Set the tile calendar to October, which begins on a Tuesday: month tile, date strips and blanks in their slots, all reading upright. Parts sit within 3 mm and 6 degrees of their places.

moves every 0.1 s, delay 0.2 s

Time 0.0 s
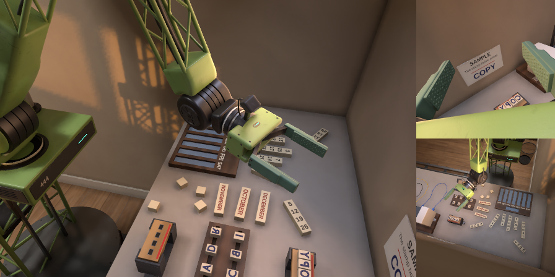C540 R540593344574512434434500425104e440483400

hold
B500497503
B500489511
B500478521
B500467532
B499457542
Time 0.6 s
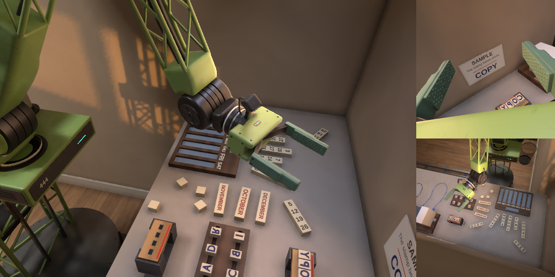C540 R541593345576512436435500424104e440483400

B497449550
B495443556
B492438560
B489436563
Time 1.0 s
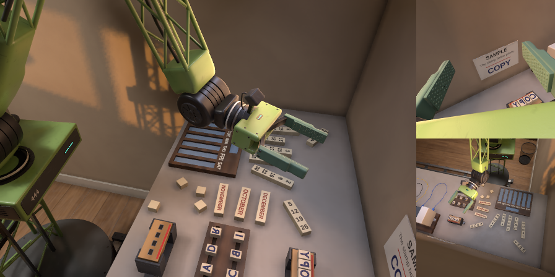C540 R545593354583512446445500416104e439483396

B486436563
B483439562
B481443559
B481449553
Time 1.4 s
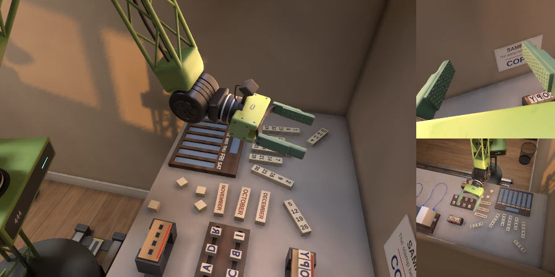C540 R544593368592512462462500408104e433483390

B482457546
B484466537
B488476528
B492486517
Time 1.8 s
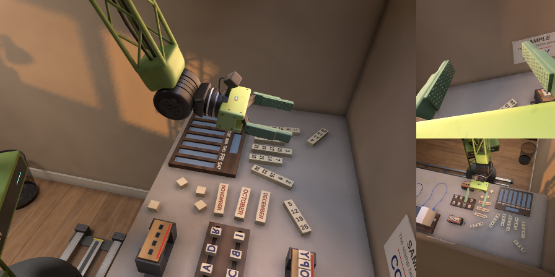C540 R538593381596512477476500403104e425483385

hold
hold
hold
hold
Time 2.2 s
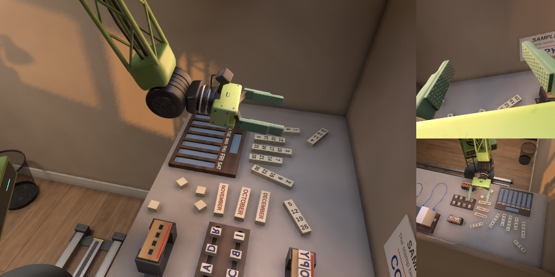C540 R535593384597512481481500402104e421483383

hold
hold
R500502496501502500460
R500504491502504501460
R499508483504508502460
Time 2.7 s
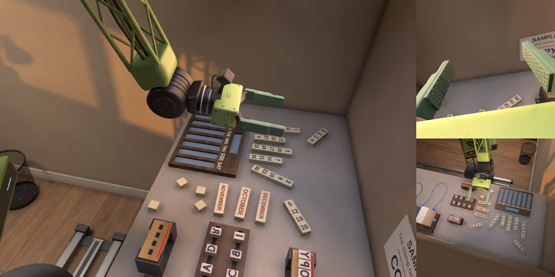C540 R536593384597512481481500402104e421483383

R497511473507512502460
R495515465509516502463
R492517461511519502500
R488519461511520502500
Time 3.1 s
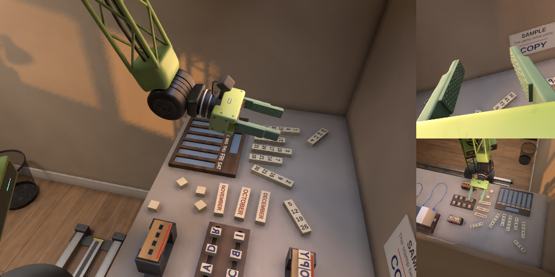C540 R535596377594516471470505405061e423484382

R486520461511521503500
R484521463511521502500
R481521465512521502500
R479522468512521502500
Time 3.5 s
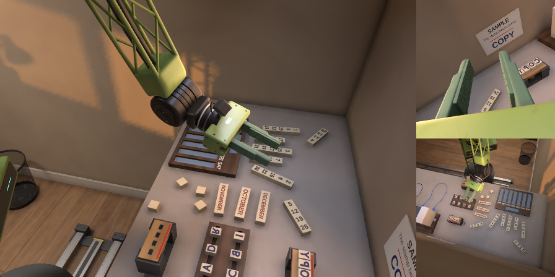C540 R529605359580526446441520422039e427487381

R477522470511522501500
R476523474511522500500
R474523476511522500500
R472522479511522500500
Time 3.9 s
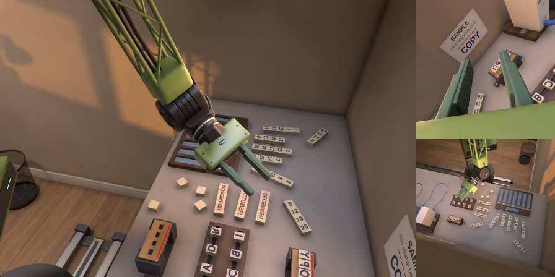C540 R521613347563536432423529444039e429488379

R472523482511522501500
R471524486511522500500
R470523489511523499500
R470523492511523499500
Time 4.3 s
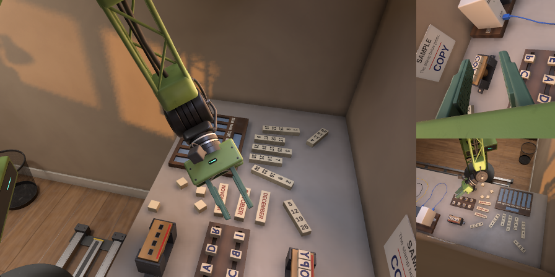C540 R508624337537549421409537481039e433491377

R470523495511523499500
R470522498510523499500
R471522502510523499500
R472521505510523499500
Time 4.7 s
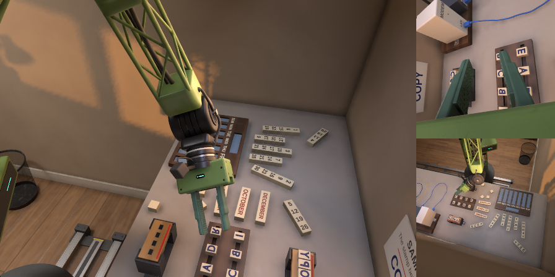C540 R495634334512561422410539517039e436493375

R473520508510523498500
R475518511509524498500
R476514513509524498500
R478509516509524498500
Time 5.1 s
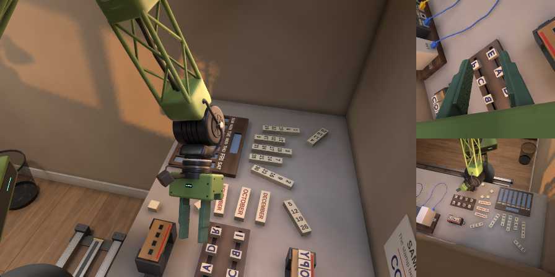C540 R483643337489572431423537552039e439495373

R479503519509525498500
R483502522509525498500
R486502523509525498500
R488502524508525498500
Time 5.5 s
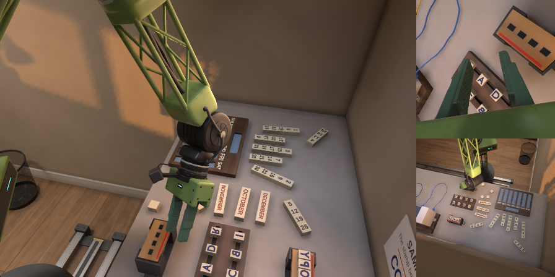C540 R475646343471579446445532577039e438494371

R490502526508526498500
R494502528508526498500
R497502528507526499500
R500502529507526499500
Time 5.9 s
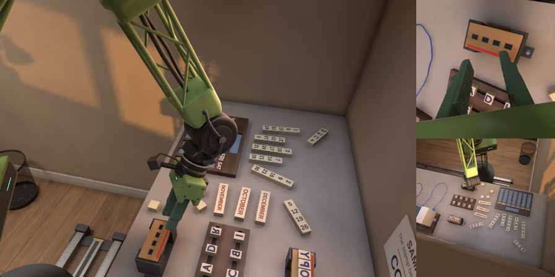C540 R470647354459586469478523595039e438494368

R503502529507527498500
R507501529507527498500
R511501529507527499500
R515502528507527499500
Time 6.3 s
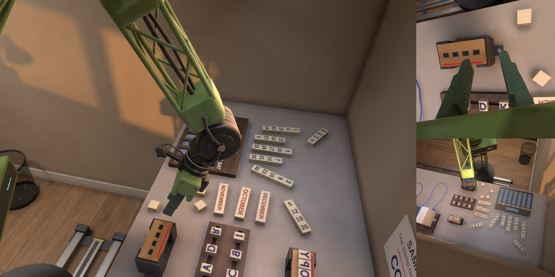C540 R470648366454589495517514598039e438494366

R517501527507528499500
R520501525506528499500
R523501523506528499500
R526500522506528500500
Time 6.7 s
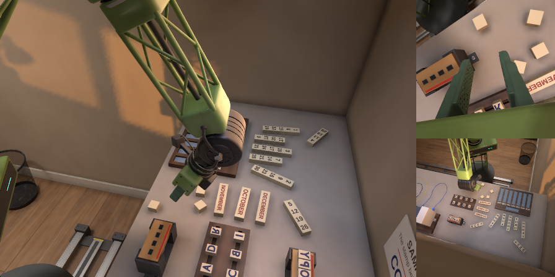C540 R477649380460589524558504581039e440496362

R530500519506528500500
R533505517506528500500
R534511513507529500500
R536516510507529501500
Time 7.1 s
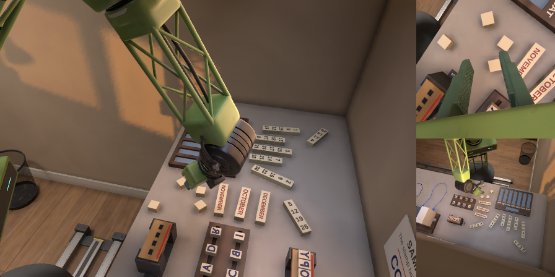C540 R487649388473586543583499555039e442497360

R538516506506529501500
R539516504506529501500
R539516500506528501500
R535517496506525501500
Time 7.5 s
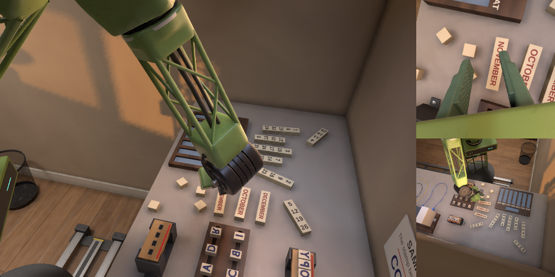C540 R503655392493581558599497516039e449503357

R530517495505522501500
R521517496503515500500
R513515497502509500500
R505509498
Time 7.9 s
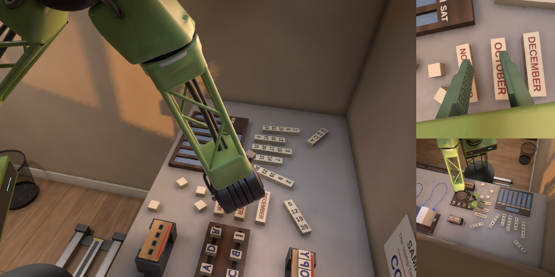C540 R518662391514576563598500478039e456510353

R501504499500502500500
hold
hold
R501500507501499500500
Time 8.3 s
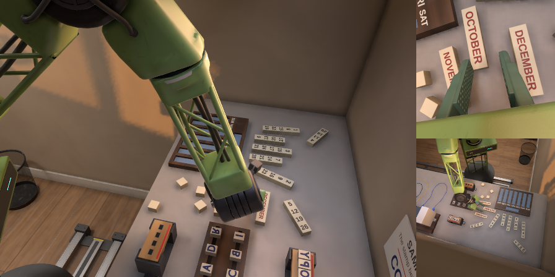C540 R521666390519575563595500470039e459514353

R501500516502499499500
R502501529503499499500
R501501538504499499500
R502502534504500499500
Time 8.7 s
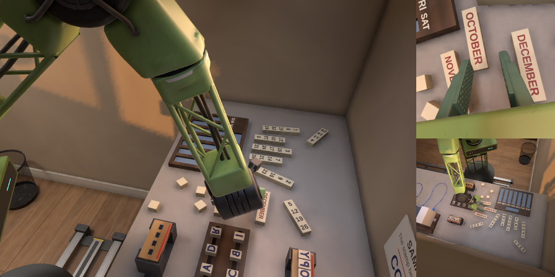C540 R521666394519574564596500471039e460515356

R501501522503500499500
R500500509
hold
hold
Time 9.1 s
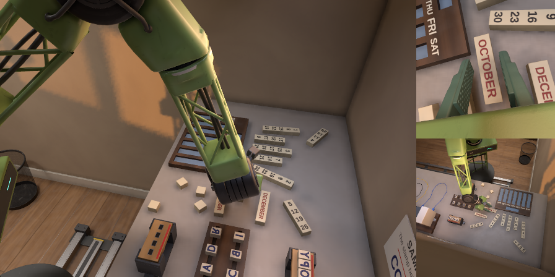C540 R522667406520571567596500471039e461516362

hold
R501505501
R501509501
R501511501
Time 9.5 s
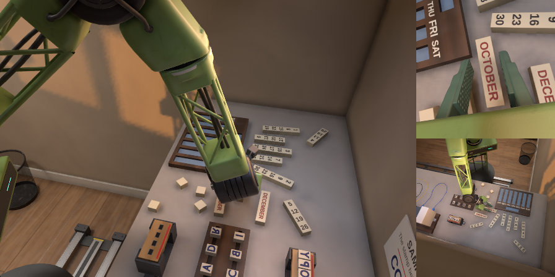C540 R522667407520571568596500471039e461517362

R500509500
R500507500
R500505500
hold
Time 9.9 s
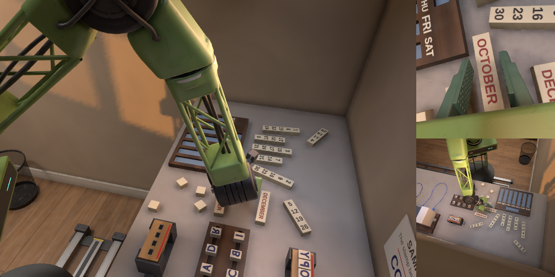C540 R522671407520571568596500472039e464520363

R500502500
R500501500500500500476
R500500500
hold
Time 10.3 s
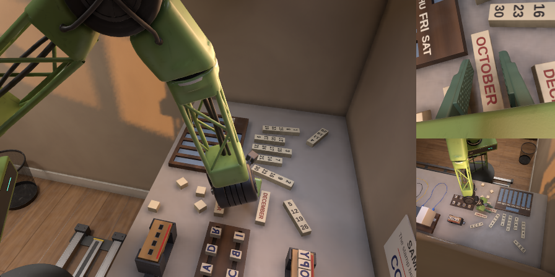C540 R522672407520571568596500472039e465521363

hold
hold
hold
hold
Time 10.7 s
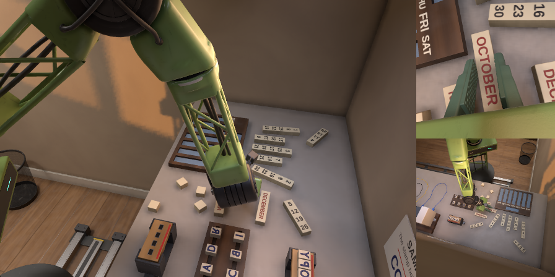C540 R522672407520571568596500472025e465521363

hold
R500490500
R500481501
R499477506
R500479514
R499482529500499500500
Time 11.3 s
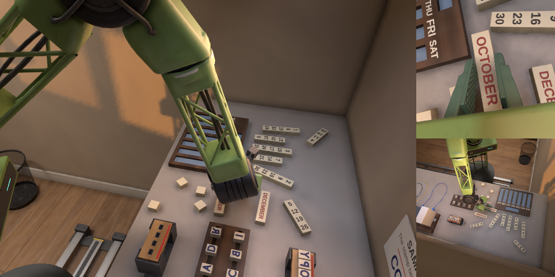C540 R522667407520571568596500471025e462518363

R498486541
R498492548500499500500
R498496549
R498501550500499500500
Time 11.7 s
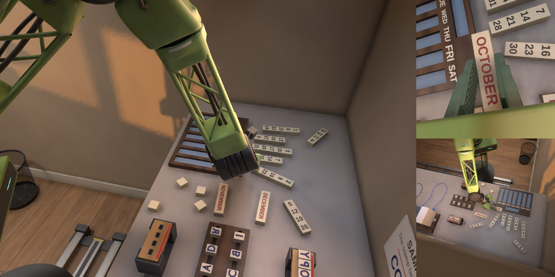C540 R522660421519571568596500473025e457513371

R497504550500498499500
R498506548
R498507545501499500500
R498508533
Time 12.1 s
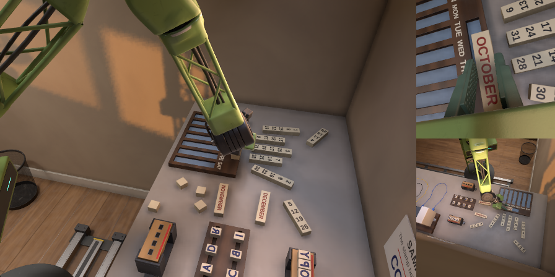C540 R521661442518571568597500475025e456514385

R499509521
R500508509
R500508503
hold
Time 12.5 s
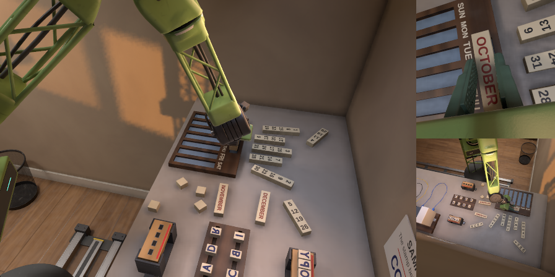C540 R521664455517571569597500475025e457517396

hold
hold
R501501500
R501503500
R501505499499500500500
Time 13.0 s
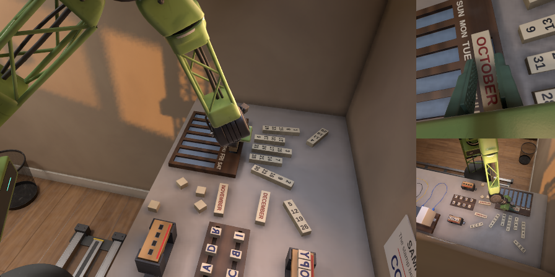C540 R521666455518570569597500475025e458519397

R500505499
R500505500
R500504500
R500504500
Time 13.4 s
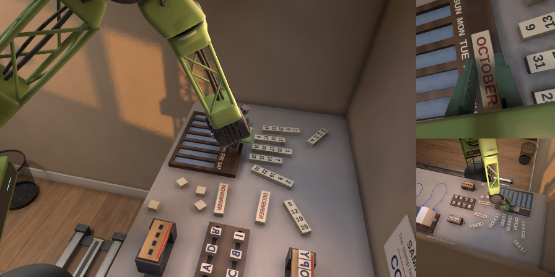C540 R521667455518571568597500475025e459520397

hold
R500501500
hold
hold
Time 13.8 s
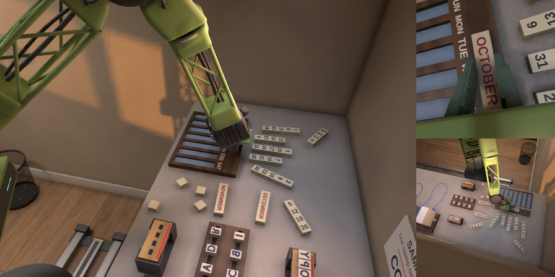C540 R521669455518571568597500475025e460521397

R500500500500500500510
R500500500500500500506
hold
hold
hold
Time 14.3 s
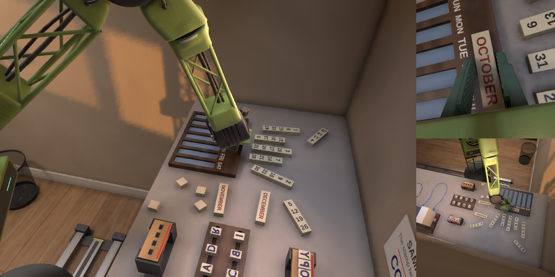C540 R521669455518571568597500475031e460521397

hold
R500492500
R501485500
R506485500498501500500
R513491500496503501508
R524495501492506503500
